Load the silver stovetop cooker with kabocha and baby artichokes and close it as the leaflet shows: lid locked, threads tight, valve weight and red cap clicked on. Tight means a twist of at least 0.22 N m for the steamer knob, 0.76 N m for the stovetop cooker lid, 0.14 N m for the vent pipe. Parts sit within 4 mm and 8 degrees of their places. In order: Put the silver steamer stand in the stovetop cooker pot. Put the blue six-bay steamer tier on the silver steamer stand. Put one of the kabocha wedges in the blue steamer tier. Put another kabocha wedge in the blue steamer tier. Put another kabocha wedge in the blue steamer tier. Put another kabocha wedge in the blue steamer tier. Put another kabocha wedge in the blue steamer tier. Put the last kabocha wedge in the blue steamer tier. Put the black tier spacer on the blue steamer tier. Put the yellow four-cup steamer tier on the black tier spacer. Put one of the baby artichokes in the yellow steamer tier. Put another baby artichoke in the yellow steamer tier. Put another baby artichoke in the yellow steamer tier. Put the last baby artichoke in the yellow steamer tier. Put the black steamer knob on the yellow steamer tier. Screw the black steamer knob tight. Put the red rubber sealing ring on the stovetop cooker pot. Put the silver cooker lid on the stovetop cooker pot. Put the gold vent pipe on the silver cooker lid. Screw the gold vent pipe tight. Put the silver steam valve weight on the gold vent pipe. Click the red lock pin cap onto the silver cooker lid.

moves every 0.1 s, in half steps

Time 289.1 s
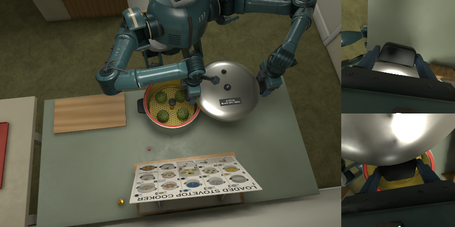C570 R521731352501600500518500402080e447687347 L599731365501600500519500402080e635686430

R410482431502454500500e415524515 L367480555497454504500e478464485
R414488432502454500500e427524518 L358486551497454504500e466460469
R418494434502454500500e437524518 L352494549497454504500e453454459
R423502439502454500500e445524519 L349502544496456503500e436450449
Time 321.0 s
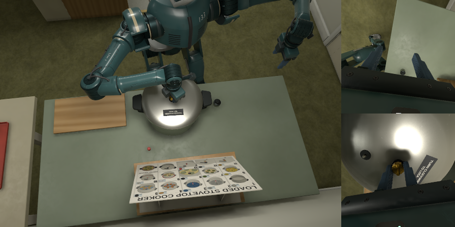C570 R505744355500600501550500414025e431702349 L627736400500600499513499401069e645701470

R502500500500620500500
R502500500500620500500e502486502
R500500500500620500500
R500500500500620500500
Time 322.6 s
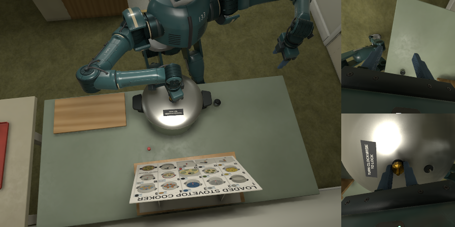C570 R505744355500600500460500592025e430692351 L627736400499600499513499401069e645701470

hold
hold
R500500500500500500510
R500500500500500500509
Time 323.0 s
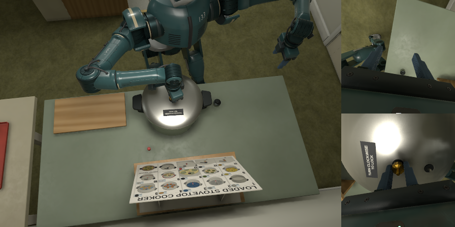C570 R505744355500600500461500592031e430692351 L627736400500600499513499401069e645701470

hold
hold
R500500500500492500500
R500500500500452500500
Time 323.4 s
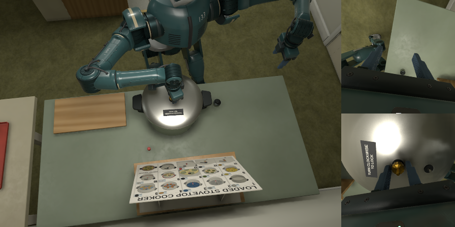C570 R505744355500600500456500590034e430692351 L627736400500600499513499401069e645701470

R500500500500408500500e502506498
R500500500500384500500
R500500500500380500500
R500500500500380500500
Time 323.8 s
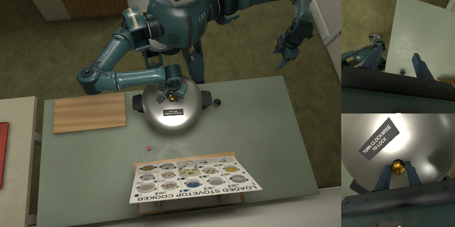C570 R505744355500600500404500528034e431695351 L627736400499600499513499401069e645701470

R500500500500382500500e503512496
R500500500500382500500
R500500500500380500500
R500500500500380500500e500510498
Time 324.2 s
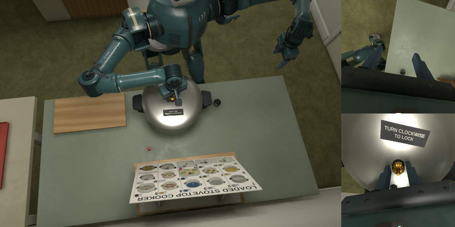C570 R505744355500600500417500444034e431698350 L627736400500600499513499401069e645701470

R500500500500380500500
R500500500500380500500
R500500498500382500500
R500500500500380500500e502506498
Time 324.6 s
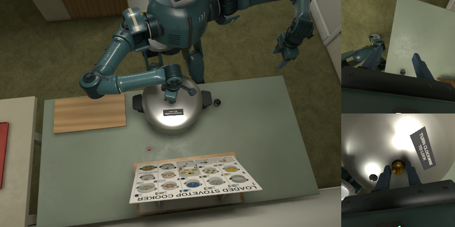C570 R505744355500600500489500401034e431700349 L627736400500600499513499401069e645701470

R500500500500380500500
R500500500500382500500
R500502500500382500500
R500500500500380500500
